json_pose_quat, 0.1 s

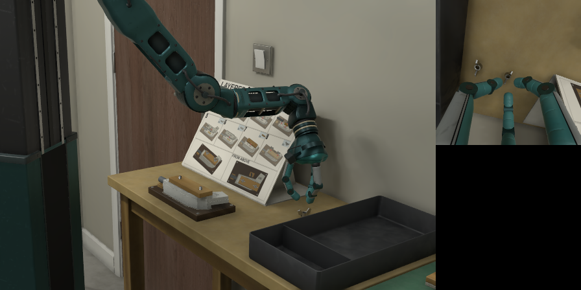R 499 238 56, 0 0 -100, -65 76 0, 25, tips 0 -21 153, 18 10 153, -18 10 153. Base. Camera 699 -1247 607, -27 92 -27, 96 28 1
{"arm": {"position": [0.499, 0.238, 0.056], "rotation": [0.002, 0.347, -0.938, -0.001], "gripper": 0.025, "thumb": [0.000, -0.021, 0.153], "index": [0.018, 0.010, 0.153], "middle": [-0.018, 0.010, 0.153]}, "base": [0.000, 0.000, 0.000]}

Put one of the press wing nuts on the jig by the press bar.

{"arm": {"position": [0.498, 0.239, 0.053], "rotation": [0.000, 0.347, -0.938, -0.001], "middle": [-0.018, 0.011, 0.153]}}
